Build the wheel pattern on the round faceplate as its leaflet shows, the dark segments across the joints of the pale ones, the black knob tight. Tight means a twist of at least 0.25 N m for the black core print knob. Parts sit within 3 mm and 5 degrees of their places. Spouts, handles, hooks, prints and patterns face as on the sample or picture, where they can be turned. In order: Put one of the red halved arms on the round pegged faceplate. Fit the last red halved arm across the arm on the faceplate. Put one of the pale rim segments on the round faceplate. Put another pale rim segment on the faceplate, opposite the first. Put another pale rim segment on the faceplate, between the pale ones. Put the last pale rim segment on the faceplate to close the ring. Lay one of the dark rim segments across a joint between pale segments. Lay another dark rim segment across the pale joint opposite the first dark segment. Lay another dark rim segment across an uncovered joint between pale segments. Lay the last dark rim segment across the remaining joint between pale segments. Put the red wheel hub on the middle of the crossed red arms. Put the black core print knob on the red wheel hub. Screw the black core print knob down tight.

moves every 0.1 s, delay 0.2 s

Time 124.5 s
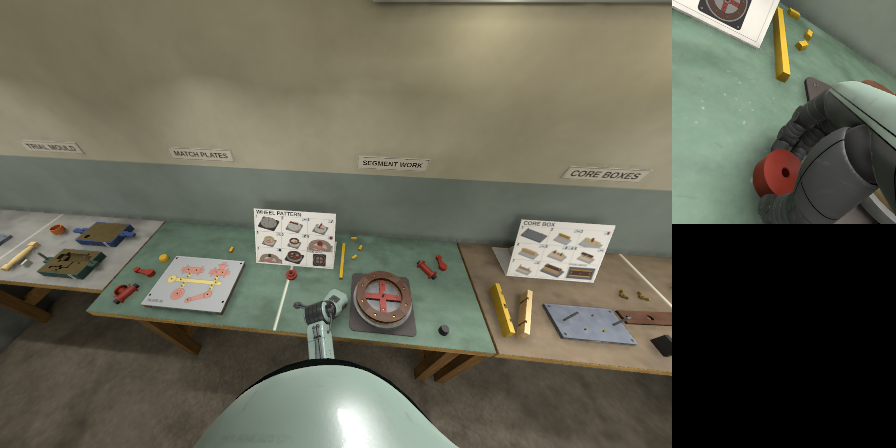C545 R499732352500600500550500586041t520525648i531585650m508585649r486549576e500668239 E491545

R504465501r500501497
R509458502500499500500r500501497
R521464505500498500500
R534474507r500501497
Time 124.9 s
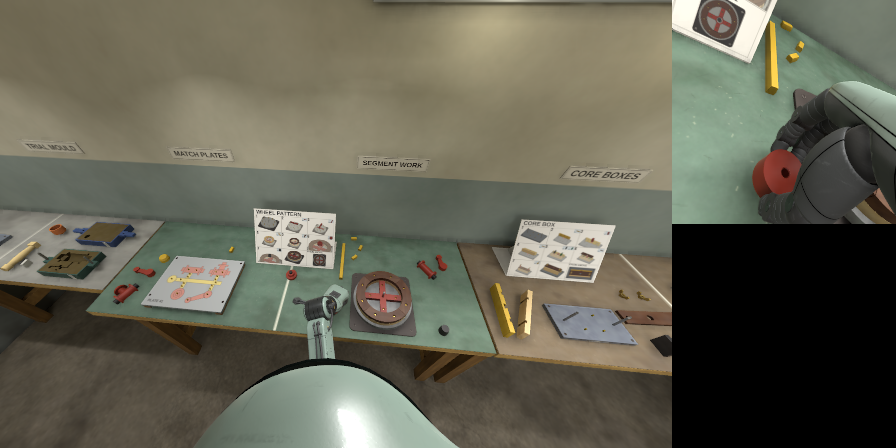C545 R500719353500600500549499587041t519525649i532584650m507585650r486549572e500668239 E491545

R542484509499499500500
R545490510
R546492510500499500500r500501498
R546492510500498499500
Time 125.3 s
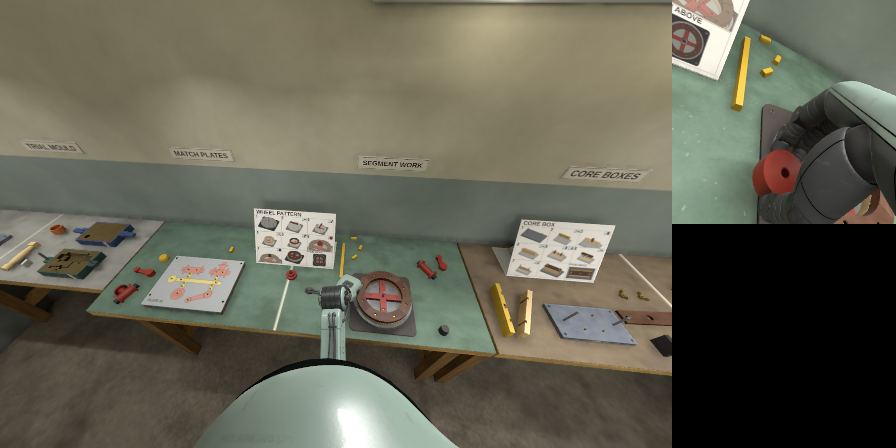C545 R516709356500600500547500588041t519525649i532584650m507585650r486551569e500668244 E491545

R546492510
R545492510500499499500
R546494510
R543498509501499499500
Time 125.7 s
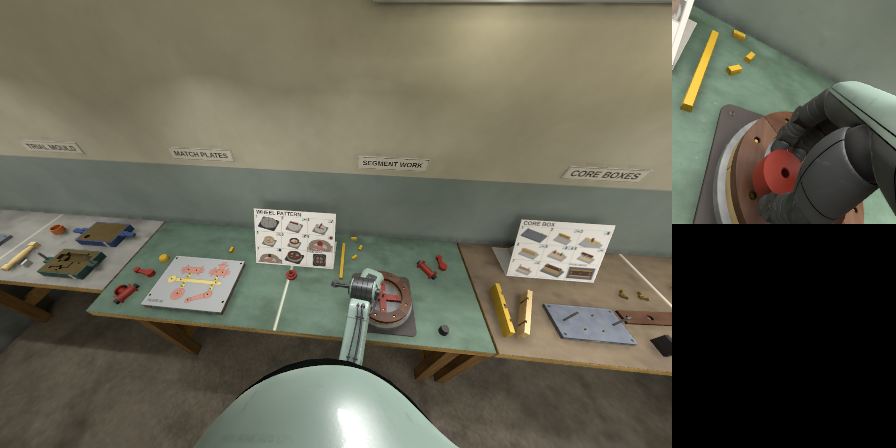C545 R536705360500600499545500589041t519525649i532584650m507585650r486552567e503668252 E491545

R530506506
R515513503500499500500
R504509501
R500503500500500499500
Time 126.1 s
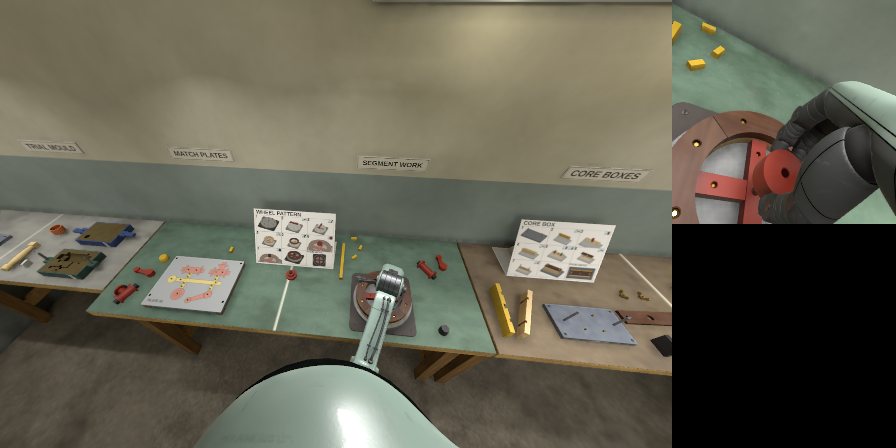C545 R552706363500600500544500590041t519525649i532584650m507585650r486552567e507667258 E491545

hold
hold
R499503500
R499506500
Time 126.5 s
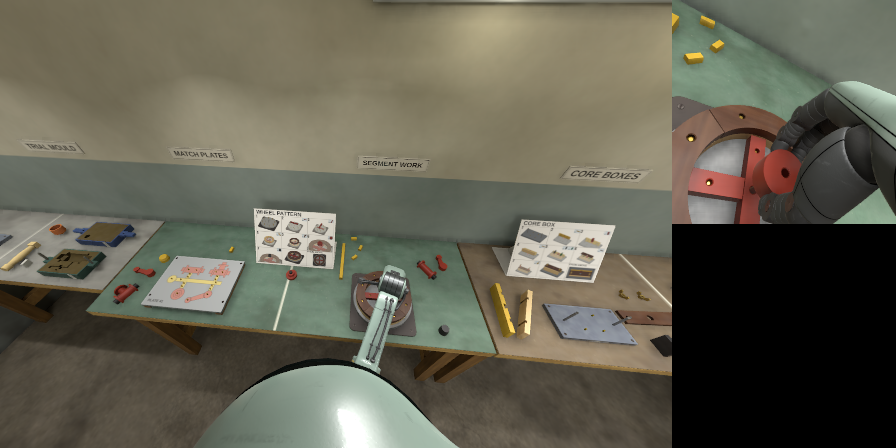C545 R553708363501600500543500590041t519525649i532584650m507585650r486552567e508667258 E491545

R499508500
R500508500
R500510500
R500512500
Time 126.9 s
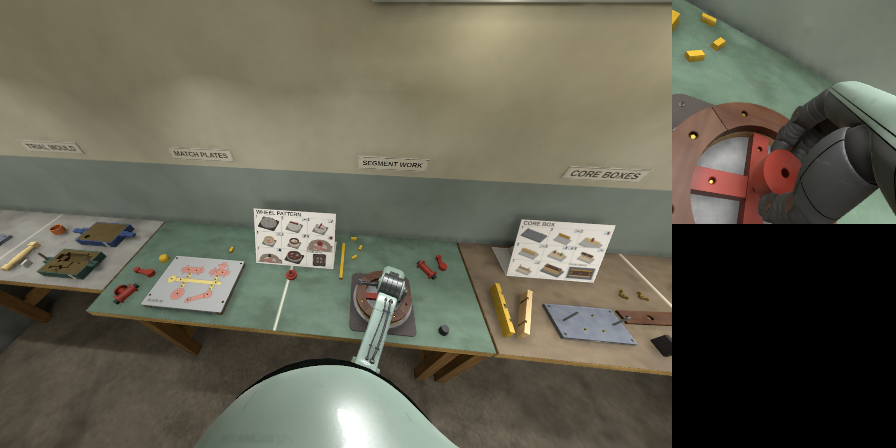C545 R552711364501600500543500590041t519525649i532584650m507585650r486552567e507667257 E491545

R500515499
R500516500
R500517500
R500515500
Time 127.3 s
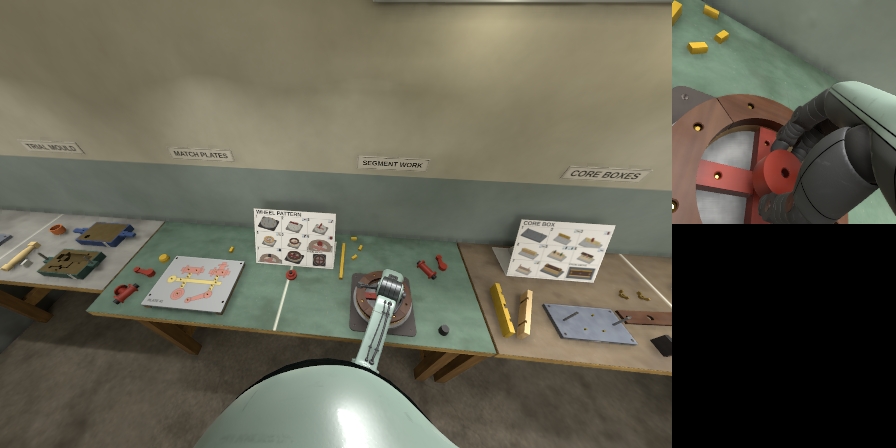C545 R552718363501600500543500590041t519525649i532584650m507585650r486552567e507667257 E491545

R500509500
hold
hold
R500505499t503522495i498489497m500490497
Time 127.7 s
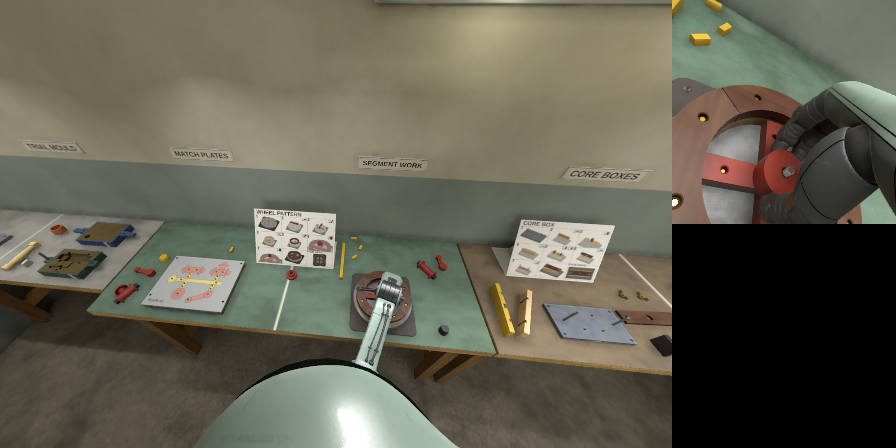C545 R553720365501600500543499590040t519525648i532584650m507584650r486552567e507667258 E491545

R500502499t500501500i500501500m500500501
R500501499t500499500m500501500
hold
Rt500500499i500501500m500500499
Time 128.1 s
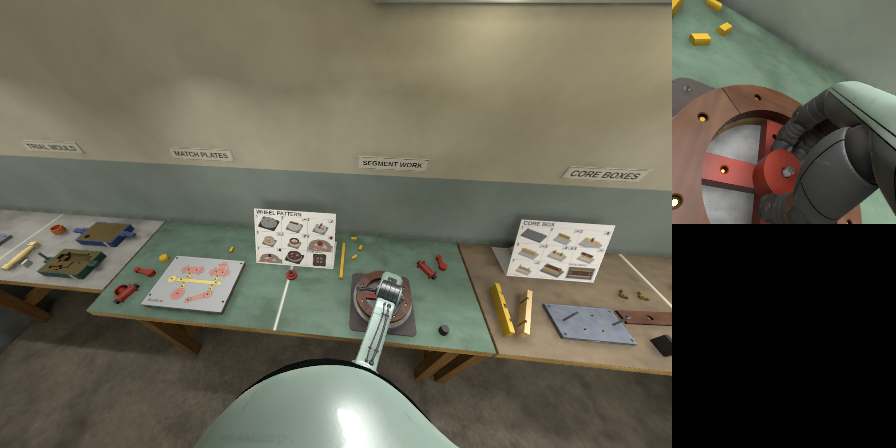C545 R553720364501600500543500590043t519523649i532585650m508585650r486552567e507667257 E491545

Rt500500499m500501500
Rt500496500i500505500m500505500r500500501
Rt500493500i499509500m500509500r500498505
Rt500492501i499513500m500511500r500497508
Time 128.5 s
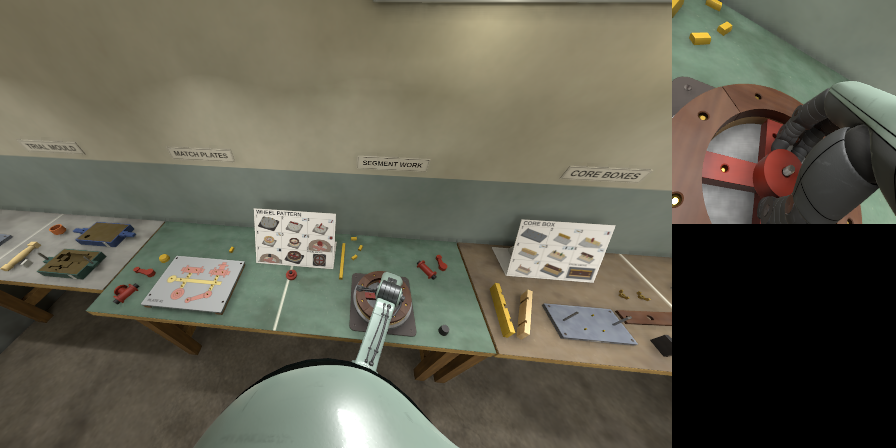C545 R552720363501600500543500590046t519522648i532587650m507587650r486552567e507667257 E491545

Rt500496500i499512499m501506500r500497508
Ri499508499r500499507
Rt500504500i500499500m500498500r500500505
R500494501t500505500i500494501m500495500
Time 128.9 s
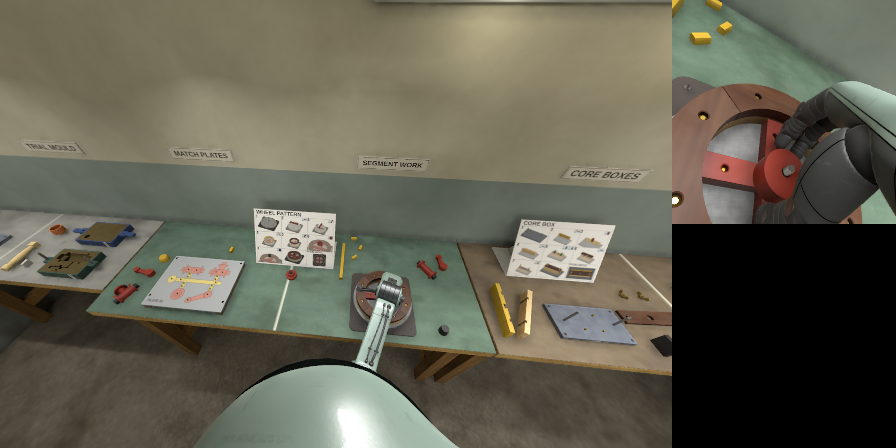C545 R552720363501600500543500590065t519515648i531601649m508597650r486548577e507667256 E491545

R500487500
R503479498500498500500i500495500
R509475495500495500500i500499500
R522481488500492500500t501509499i500496499m500496499r500500498
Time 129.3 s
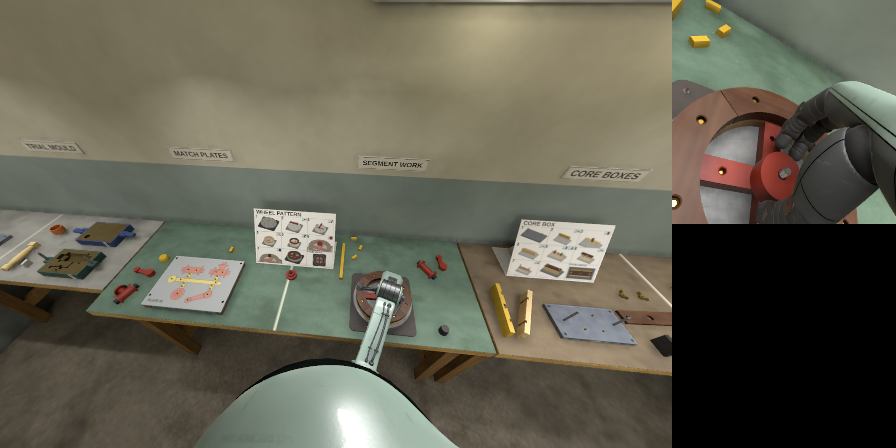C545 R553715363501600500542500591055t519519648i530595650m508592650r486549580e507667257 E491545

R535492481500489500500t500501500i500498500m500499500r500500501
R542498477500488501500t500505500i500496500m500497500r500500499
R543501476500488501500t500496501i500499501m500502501r500500501
R542502477500488500500m500502500
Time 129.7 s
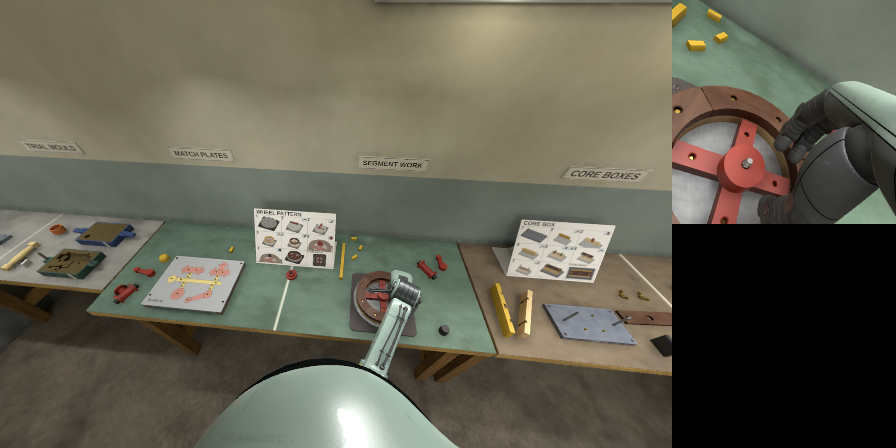C545 R564709357501600500530499595049t520524648i530592650m508590649r486549579e512666257 E491545

R542502477500488499500i500501500
R542502477499488500500
R542502476499488500500
R542501477500488500500
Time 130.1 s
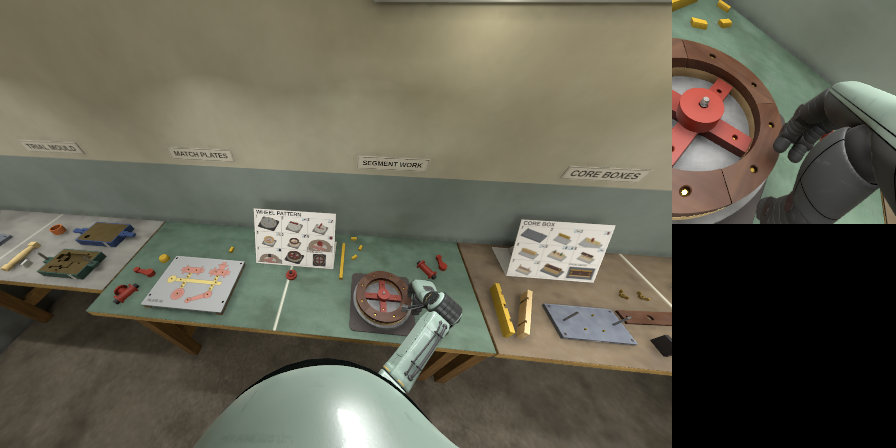C545 R583710346500600501511499599052t520521649i530592650m508592650r486549580e522664259 E491545

R541502477500488500500
R540506478499489500500
R537512479499489500500
R525517486500491499500
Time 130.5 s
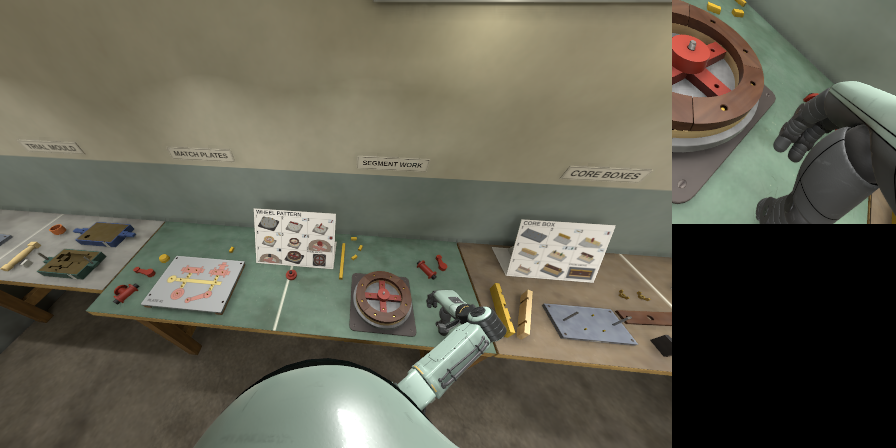C545 R604712335500600501490499600053t520521649i531592650m508592650r486549580e537659262 E491545

R511518494500494499500
R502512498499497499500
hold
hold
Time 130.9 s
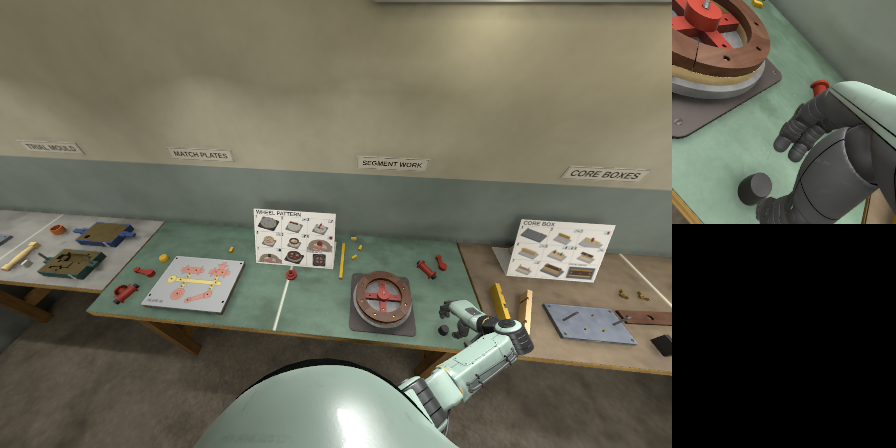C545 R610719331500600501480499598053t520521649i530592650m508592650r486549580e545655263 E491545

R500500500500500500500
hold
hold
R499510502500499500500t500502500i500499500m500499500
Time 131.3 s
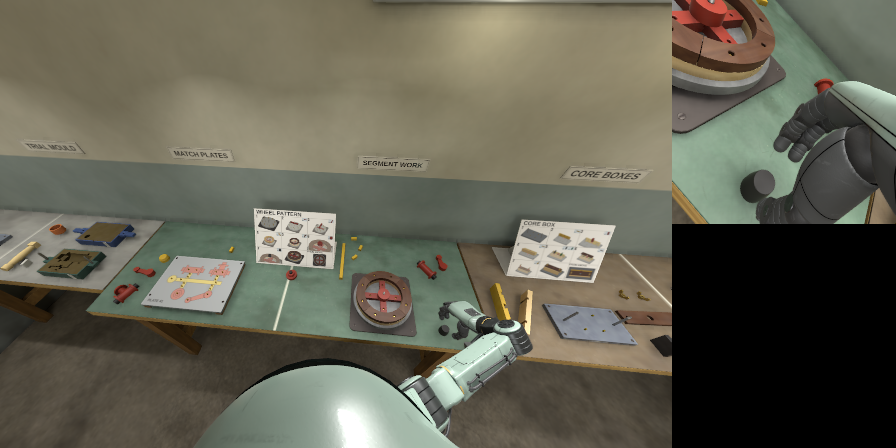C545 R611719330500600500480500598053t520521649i530592650m508592650r486549580e545655263 E491545

R499521502t500506500i500495500m500495500
R499526502
R500525502t500505500i500495500m500495500
R500519502t500505500i500495500m500495500
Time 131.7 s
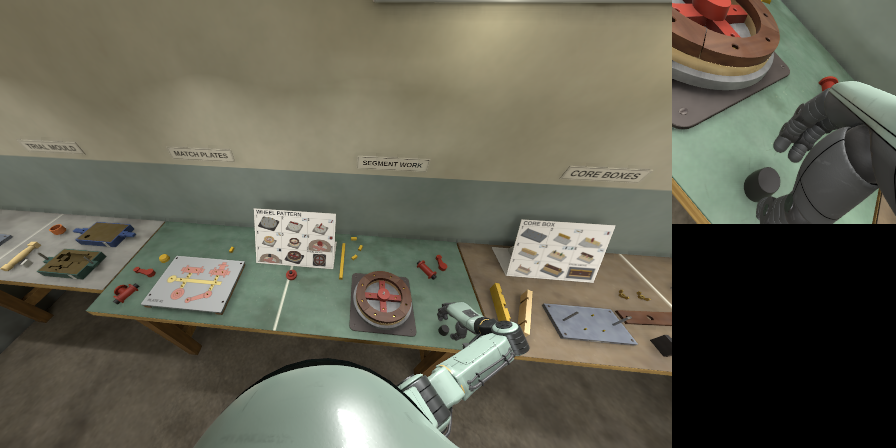C545 R611725331500600500479500598047t520524649i530589650m508590650r486549580e547654264 E491545

R499512501i500495500m500495500
R499507500t499505500i500495500m500495500
Rt499505500i500495500m500495500
Rt500505500i500495500m500495500
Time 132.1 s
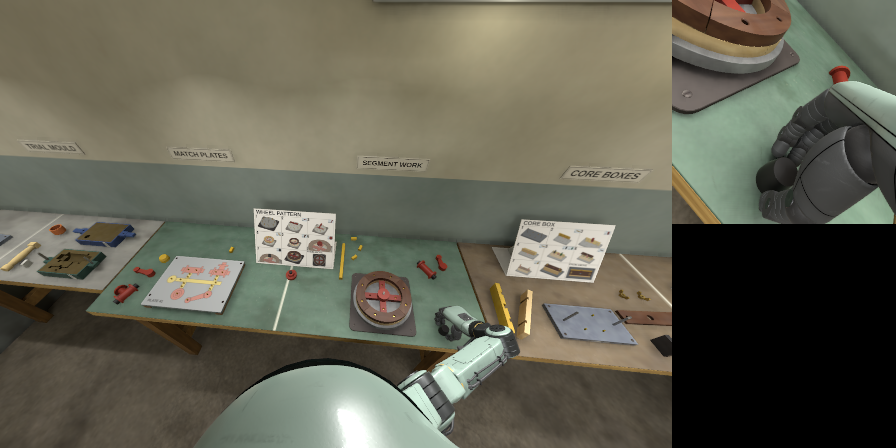C545 R610733332500600500479500598035t520529649i530583650m508583650r486549580e548653265 E491545

R500500500t500501500i500495500m500501500
Rt501509498i500496499m500497499
Rt502525492i499490497m499490496r500500497
Rt503533488i498486495m499485494r500500496
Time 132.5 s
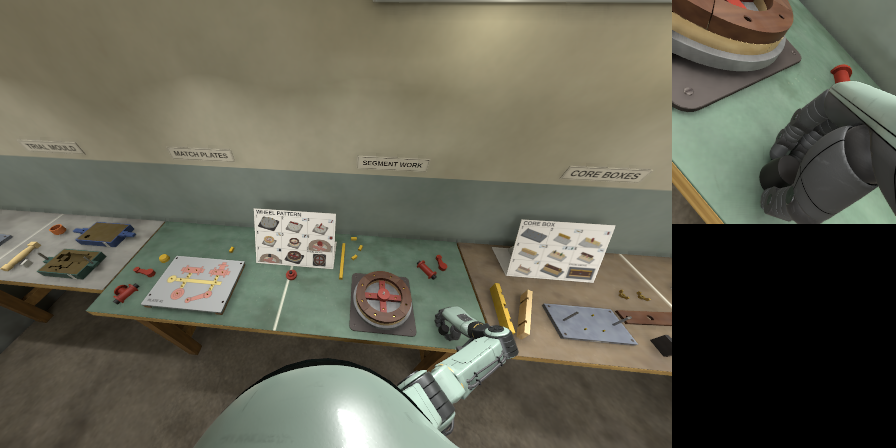C545 R610733332500600500479500598030t519531649i531579650m508581650r486549580e548653265 E491545

R500496500t503530489
R500490500t503529490i498484495m500485494r500500497
R500483500500497500500r500500497
R499477500500493500500t504530490r500500497
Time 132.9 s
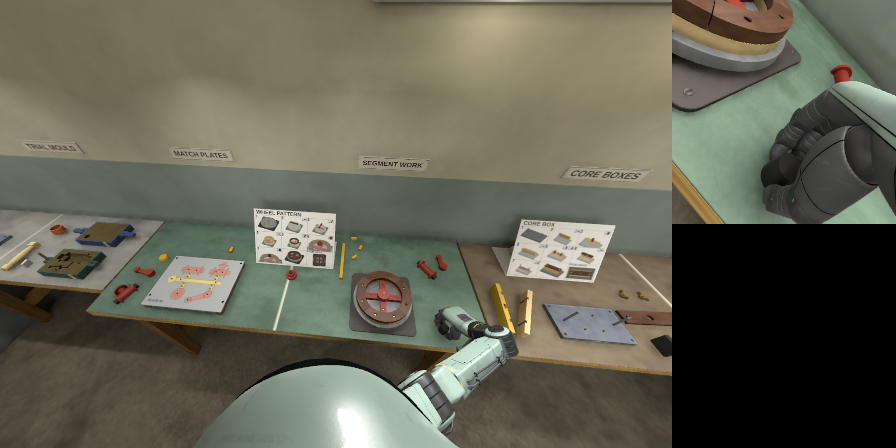C545 R610732332500600500479500598026t519535648i531579650m508580649r486549576e547653265 E491545

R497468502500488500500t504532488i497483495m499483494r500501497
R493462504500484501500t504535487i497481494m499482493r500501497
R485465508499483501500t505539484i496479493m499480492r500501497
R477472513499482501500t505540483r500501497
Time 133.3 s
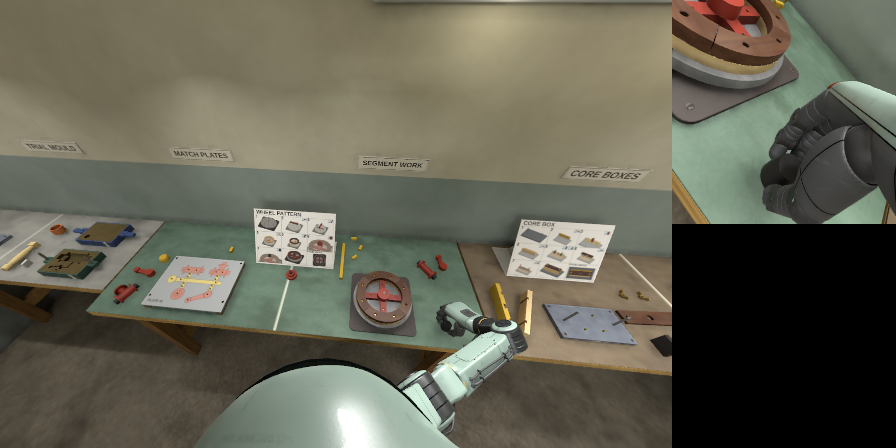C545 R609718333500600501463499593026t519535648i531579650m508580649r486549572e549652266 E491545

R469481517500482500500r500501497
R464490519500482500500r500501498
R462495520500482501500r500501498
R463494521500483501500
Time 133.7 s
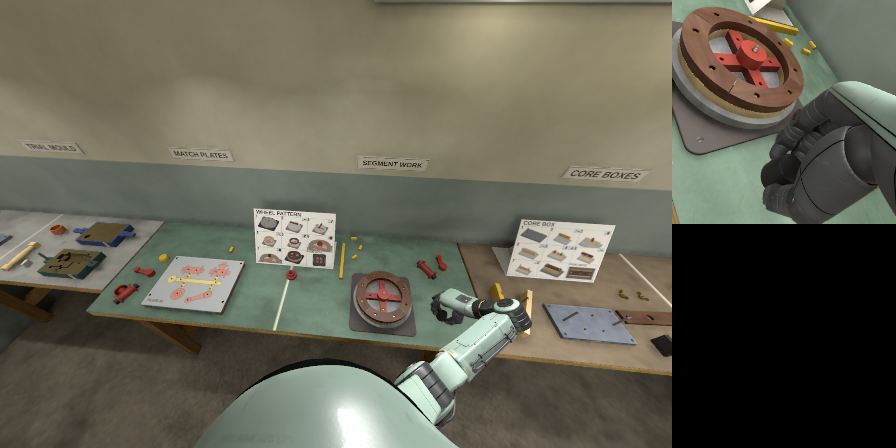C545 R598709338501600500442500582026t519535648i531579650m507580649r486551568e546652271 E491545

R463494521500483501500
R463494520500483501500
R463494520500482501500
R463494520500482501500
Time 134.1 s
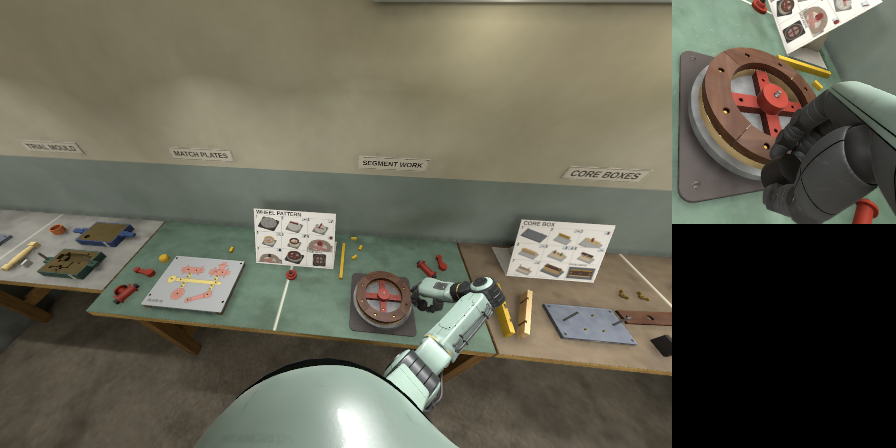C545 R582707348500600500422500563025t519535648i531579650m507580649r486551567e542651278 E491545

R463494520500483501500
R463495519500483500500
R463497519500483500500
R465501519500484501500
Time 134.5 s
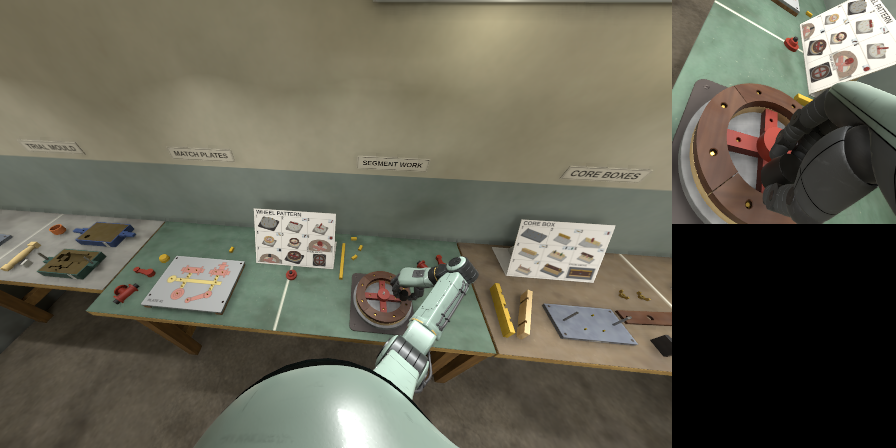C545 R563704358500600500407500536025t519535648i531579650m507580649r486551567e538650286 E491545

R476508513500487501500
R488512506500491501500
R496508502
R500503500500499500500
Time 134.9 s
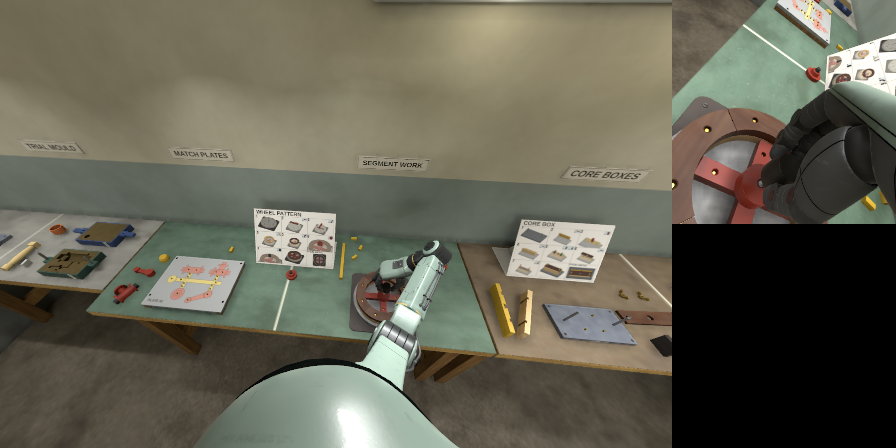C545 R553706363500600500402500518025t519535648i531579650m507580649r486551567e535647293 E491545

hold
hold
R502503498501500500500i497478492m500480491
R504507497
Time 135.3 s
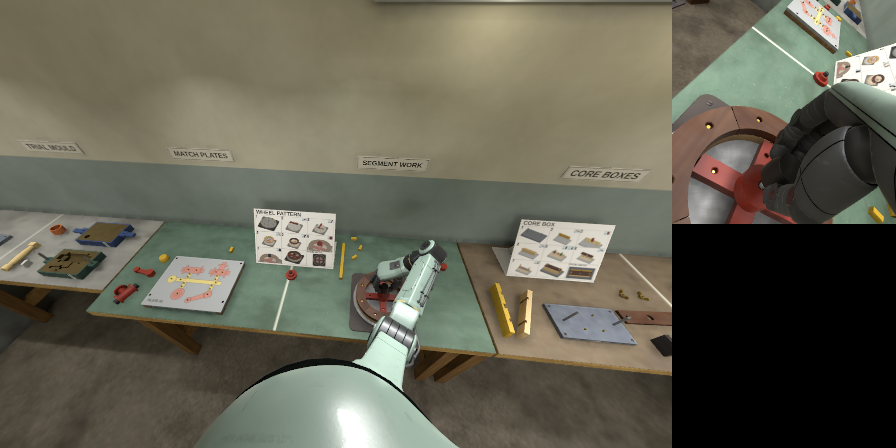C545 R552708364500600500401500516025t519535648i531579650m507580649r486551567e535646293 E491545

R503508498
R501507500
R500505500
R499504500
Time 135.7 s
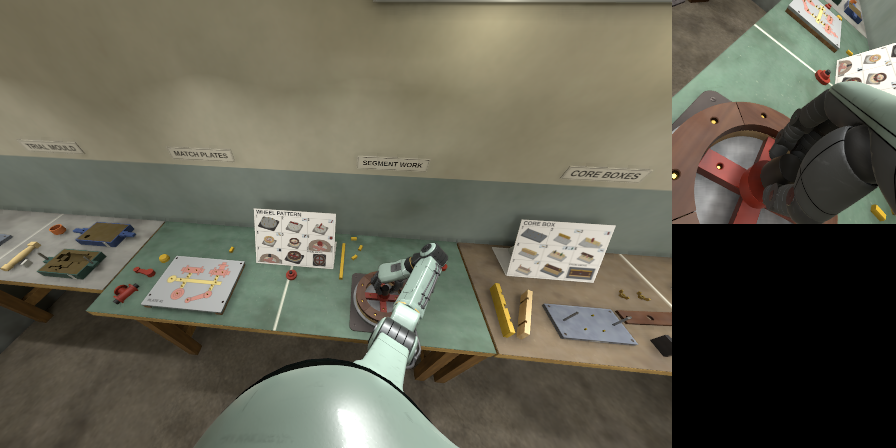C545 R553710363500600500401500516026t519535648i531579650m508580649r486551567e536646293 E491545

R499505500
R499504501
R500502500
hold
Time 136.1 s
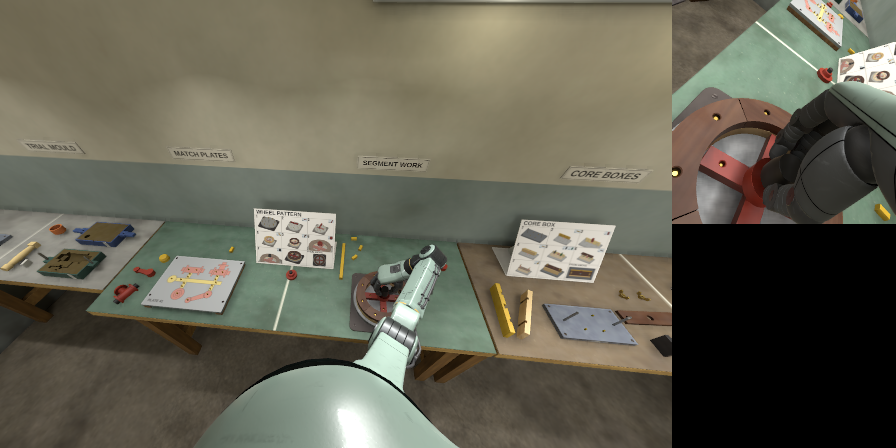C545 R553712363500600500401500516025t519534648i531578650m508580649r486551567e536646293 E491545

hold
R499501501500508500500t505534487i497482494m499483494
R499501501500517500500t504527491i497486496m499487495r500501500
R499501501500529499500t503521494i498489497m499490497
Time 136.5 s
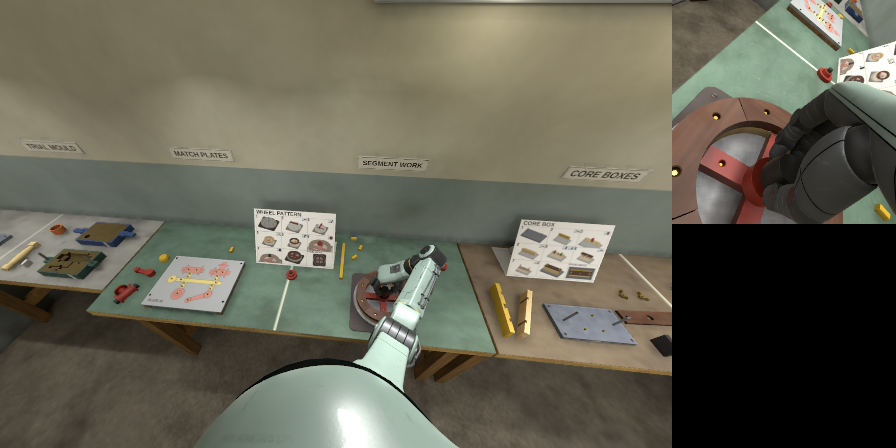C545 R553712363499600500402499520026t519534648i531578650m508580649r486551567e535647292 E491545

R499501501500539499500t502517495i498490497m500492497
R499502501501543500500t501515496i498491498m500493498
R499502501501543500500t501515496i498492498m500494498
R500501501500541500500t501517496i498492498m500493498
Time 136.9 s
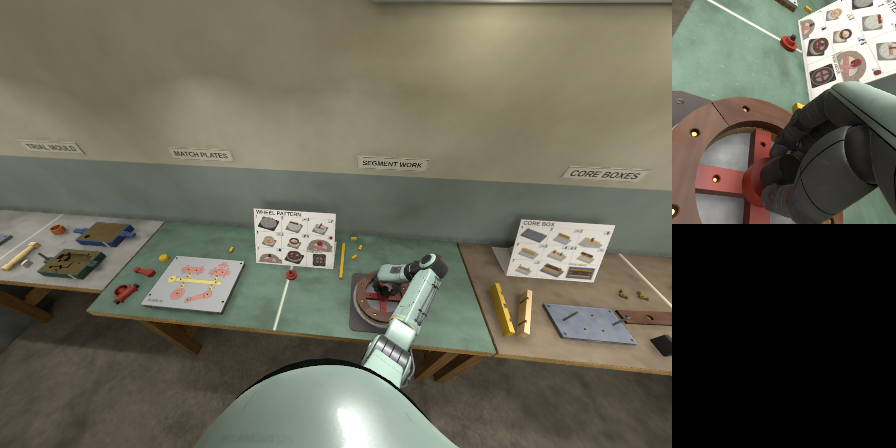C545 R553712363500600500421500561027t520533649i531578650m508579649r486552567e527657278 E491545

R500501501500539500500t502521494i498490497m500492497
R500501501501537499500t502522494i498489497m500491497
R500501500501534499500
R500501501500532499500t502523494
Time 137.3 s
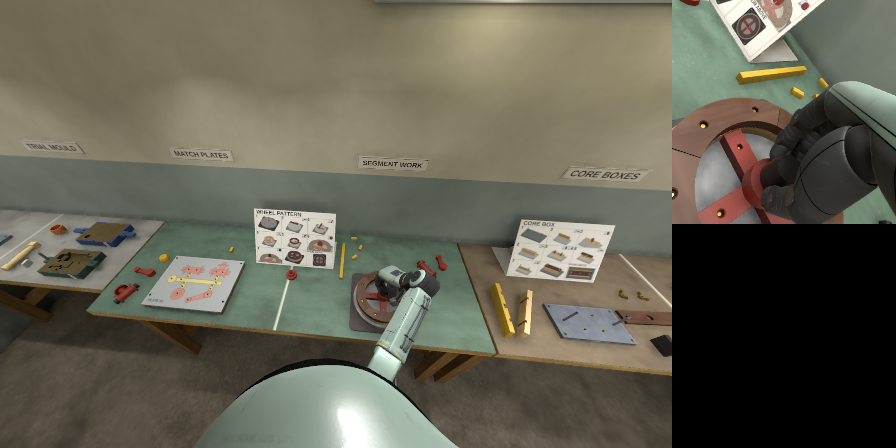C545 R552712363500600500470500596027t520533649i531578650m508579649r486552567e516664265 E491545

R501501501500531500500
R501501501501530500500
R501501500501529499500t502522494
R501501501500529499500
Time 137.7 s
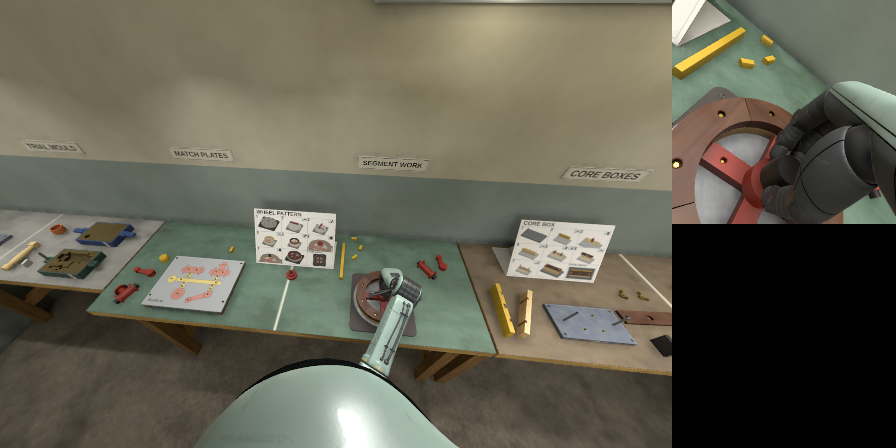C545 R552712363500600500524500597027t520533649i531578650m508579649r486552567e509667258 E491545

R501501501500529499500t501520494i499490497m500492497
R501501500500529500500
R501501500500530500500
R501501500500530499500
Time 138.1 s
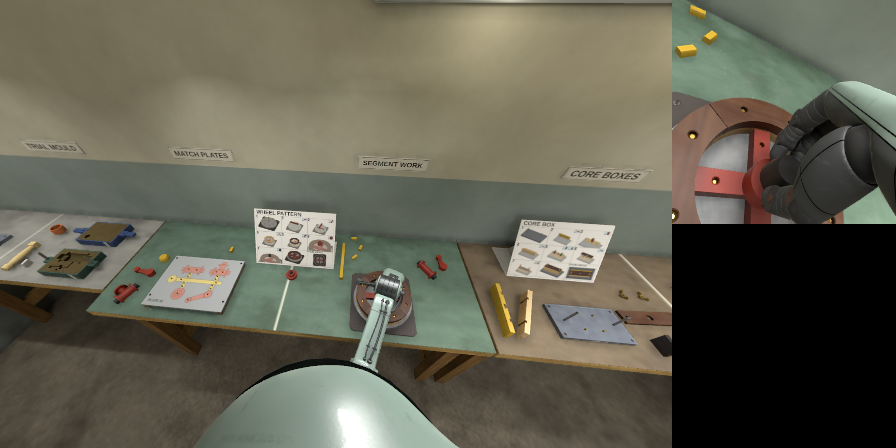C545 R552712363500600500563500578027t519533649i531578650m508579649r486552567e506667258 E491545

R501501500499530499500
R501501500499532500500t502522494i498490497
R501501500500534500500
R501501500499536500500
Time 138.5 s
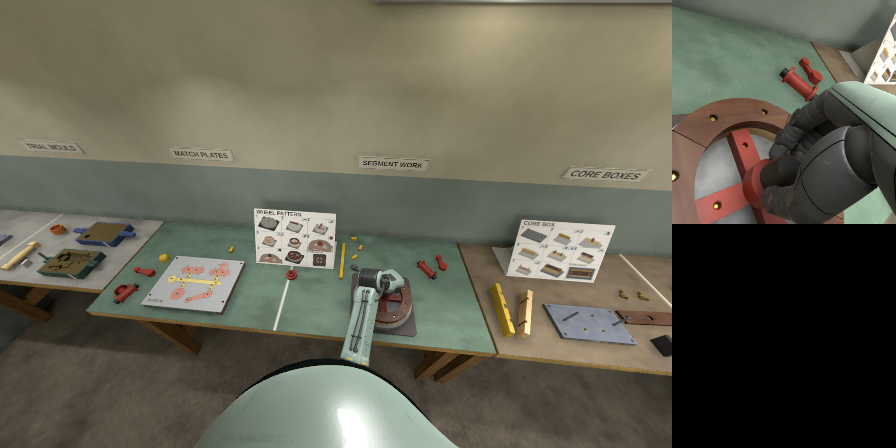C545 R553712364500600500589500546027t519533649i531578650m508579649r486552567e506666264 E491545

R501501500499539500500
R501502500499541500500
R501502499499542500500
R501501499499539501500
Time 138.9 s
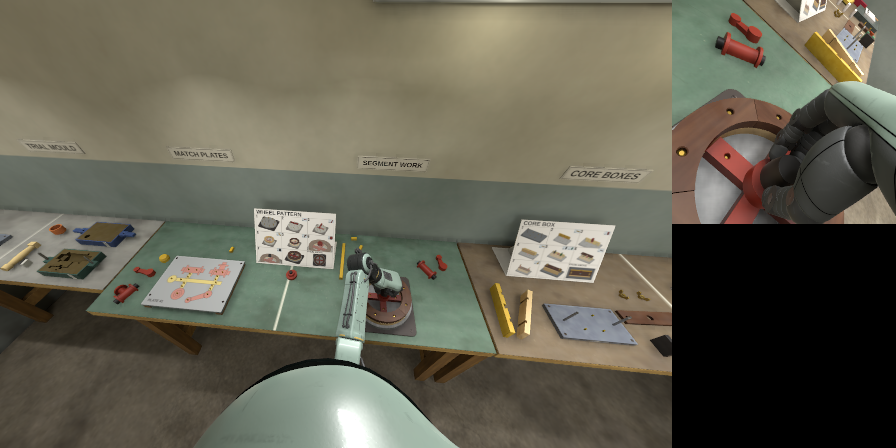C545 R552713364500600501599500490027t519533649i531578649m508579649r486552567e507660280 E491545

R501501499499533501500
R501501499499522500500
R501501499499509501500
R500501498499502501500t504522494m500491497
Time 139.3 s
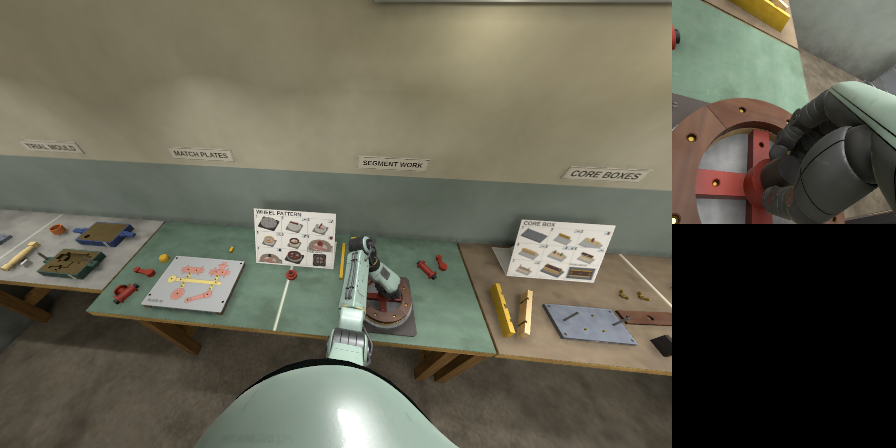C545 R552713363501600500578499438027t518533649i531577649m508579649r486552567e509653294 E491545

hold
hold
R501501499500499501500t501511498i499495499m500496499
R501501499500497501500t499500500i500499500m499500500
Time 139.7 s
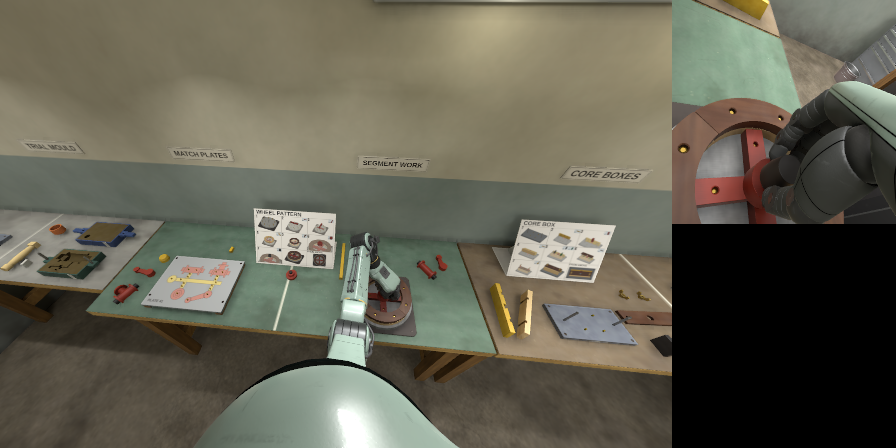C545 R552712363500600500577499436027t519533649i531578649m509579649r486552567e510652295 E491545

R500500499500490500500i500501500m500501500
R500500499500482500500t500500499
R500501499500472501500t500500499i500501500m501501500
R500501499500462501500i500502500m500502500
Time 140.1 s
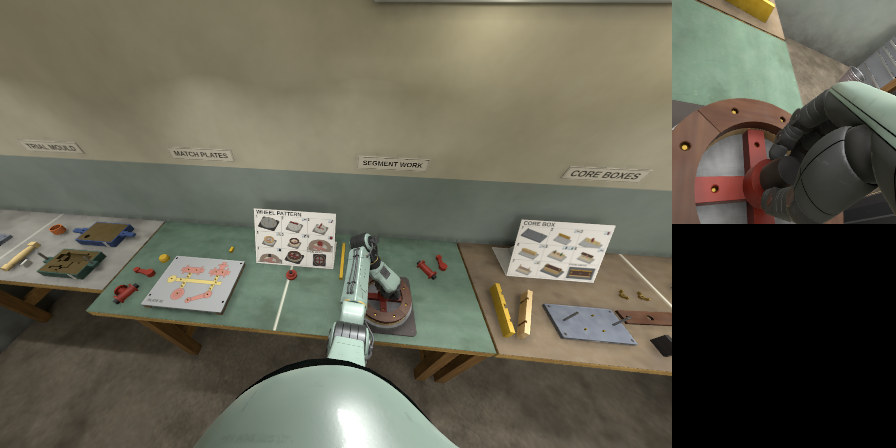C545 R553712363500600500585500448031t519530649i531579650m508580649r486552567e508655291 E491545

R500500499500458500500t500498500i500503500m500503500
R500500499501459499500
R500500500501460500500m500501500
R500500500500461500500m500499500
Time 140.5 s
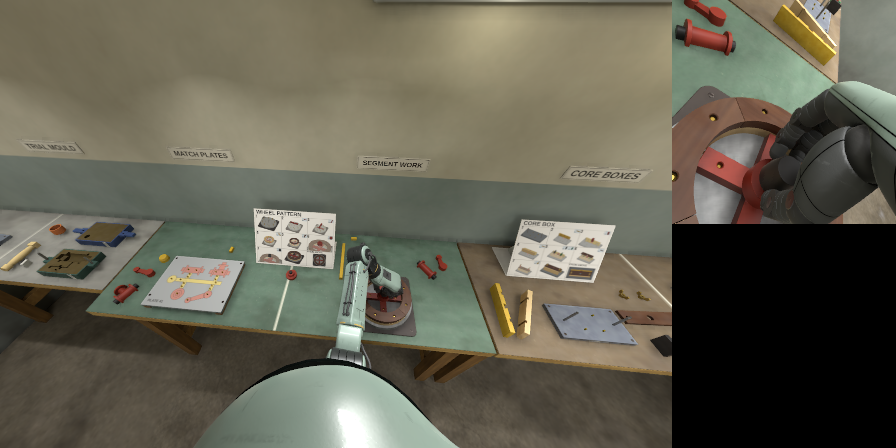C545 R553713363500600499600500497034t519529648i531581650m508583649r486552567e506663274 E491545

R499500500501464500500i500501500m500499500r500498504
R499500500501467500500m500500501r500498506
R500500500501468500500t500501500m500501500r500499506
R500500500501469500500i499501500m500501500r500499507
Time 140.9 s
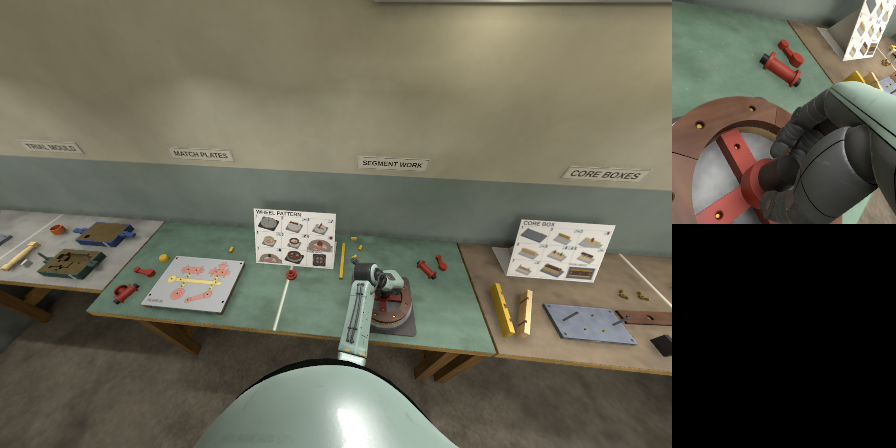C545 R552713363500600499583500557035t519528649i531582650m508582649r486551570e505666261 E491545

R500499500501471500500r500499506
R500500500501472501500r500498505
R501500500501471501500r500499503
R501499500501471500500
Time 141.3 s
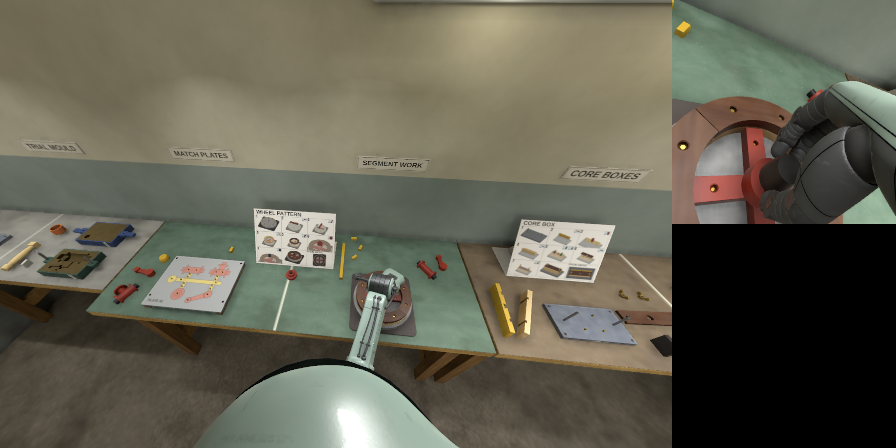C545 R552713363501600499554500584036t519529649i531583650m509583649r486549577e507667257 E491545

R500499500500472500500r500500501
R500500500500471501500
R500500500500470501500
R501500501500468500500
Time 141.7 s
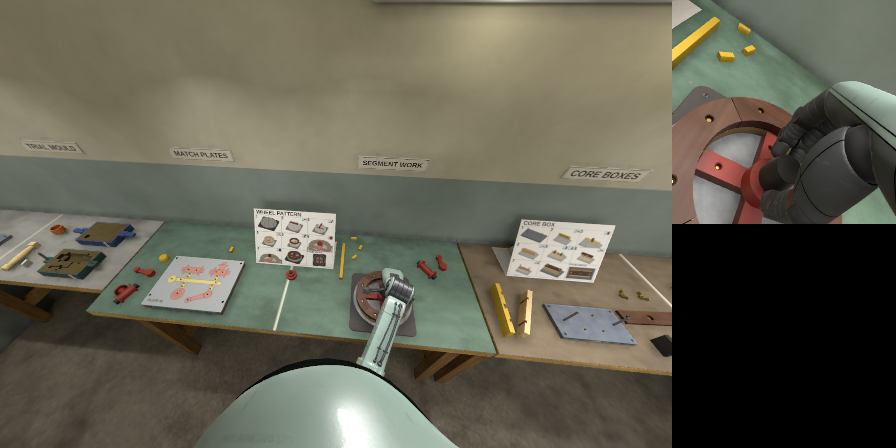C545 R552713363501600500512500599036t519529649i530583650m509583649r486549579e511666260 E491545

R501500501500466500500
R500500500500464501500
R500500500499462501500
R501500500499460500500
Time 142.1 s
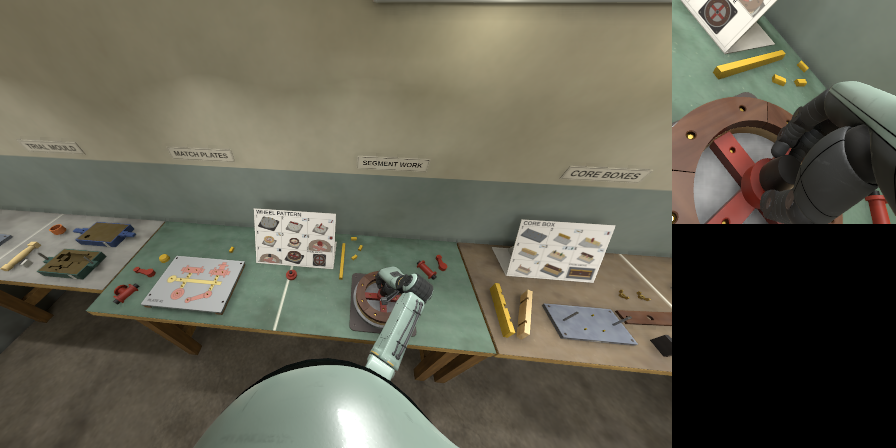C545 R552713363501600501462500593036t519529649i530583650m509583649r486549579e520662269 E491545

R500499500500459500500
R500499500499458500500
R500500500499458500500
R500500500499458500500
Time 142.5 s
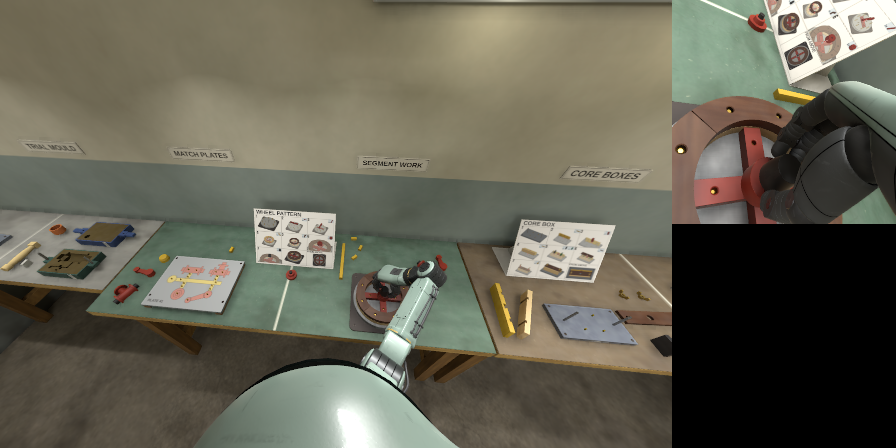C545 R552713363501600501415500553036t519529649i530583650m509583649r486549579e531653284 E491545

R500500500499457500500
R499499500499458500500
R499498500499463500500
R500499500499470499500
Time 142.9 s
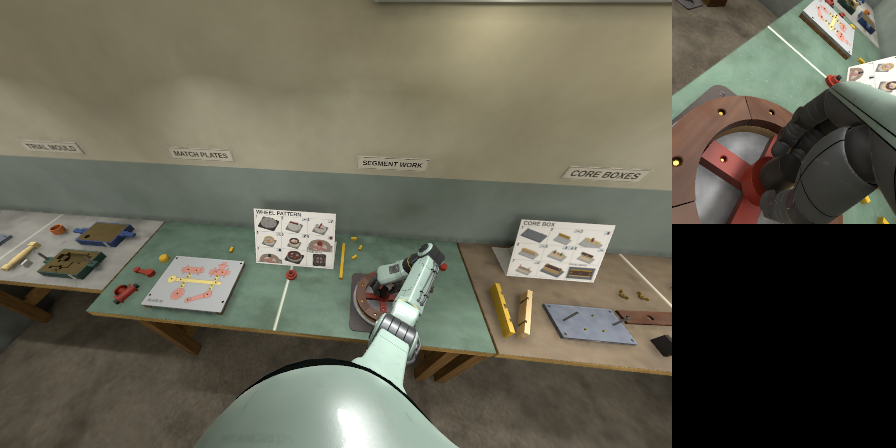C545 R553713363499600502400500491036t519529649i530583650m509583649r486549579e537639301 E491545

R500499500499482499500
hold
hold
hold
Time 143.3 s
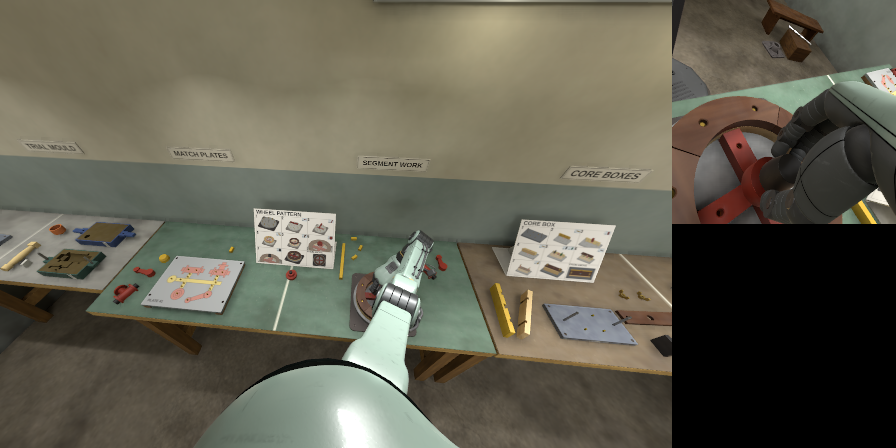C545 R553712363499600501411500455036t519529649i530583650m508583649r486549579e538632309 E491545

Rt500501500
Rt500504500i500497500m500496500
R499501500500501500500t500505500i500496500
R499501499500503500500m500496500
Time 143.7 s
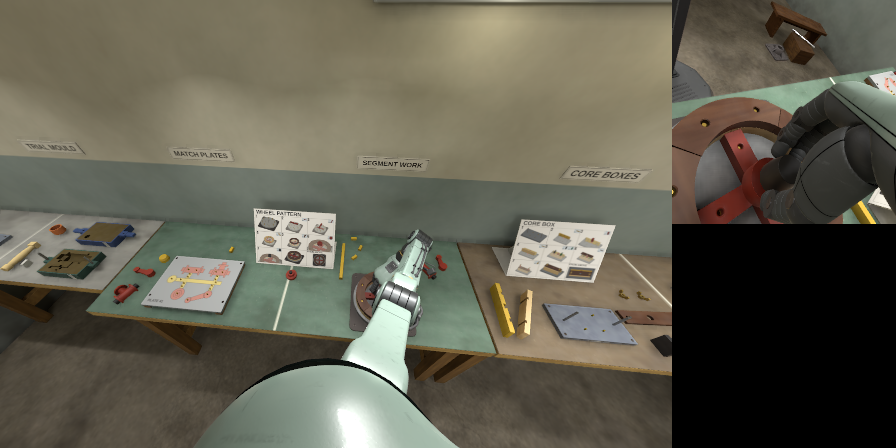C545 R553712363500600501410500456032t519531649i530582650m508582650r486549579e538632309 E491545

R500500499500509500500t500499500i500496500m500496500
R500500499500517500500t501506499i500499500m500499500
R500500500500528500500t502512497i500497499m499496498r500500497
R500500500500537500500t502517496i499496499m499494498
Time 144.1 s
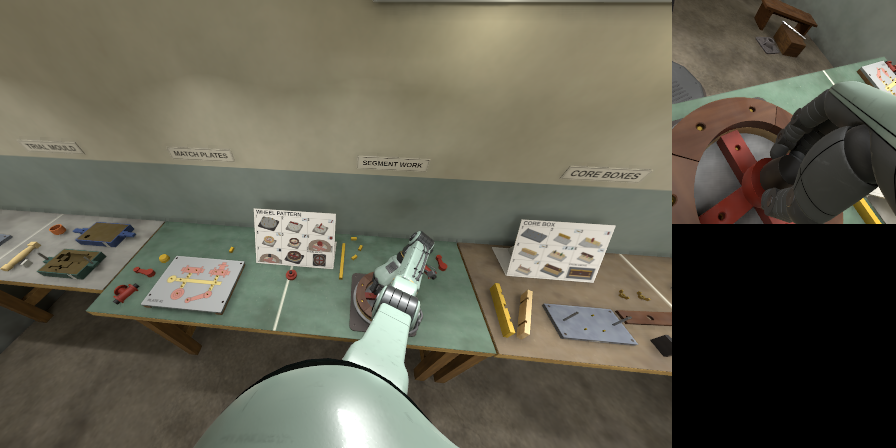C545 R552713363500600500405500469030t519530649i531579650m509579650r486549579e538636305 E491545

R500500500500542500500i499495498m499494497r500500496
R499500499501543500500i499494499m500493498r500500497
R499500499501542500500t502515496i499493498r500500497
R499500500501542500500r500500497
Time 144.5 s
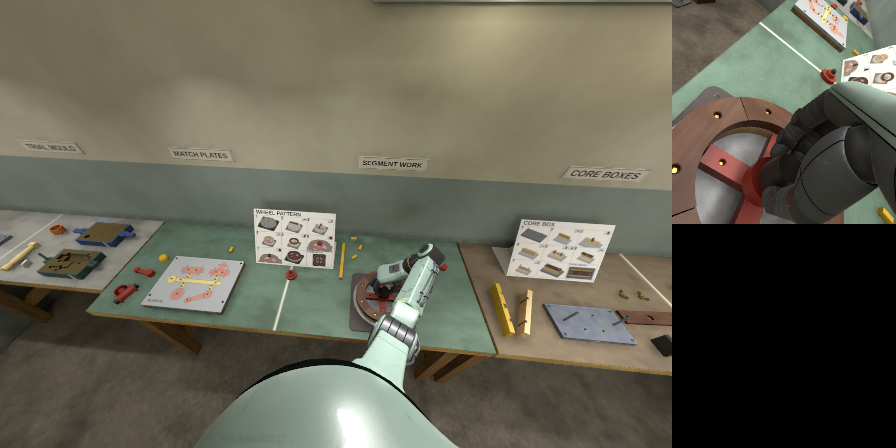C545 R552713363500600500407500537027t519533648i530579650m508580649r486549575e533649289 E491545

R499500500500543500500r500501497
R499500500500543500500
R500500500501540500500r500501497
R500500500501538499500
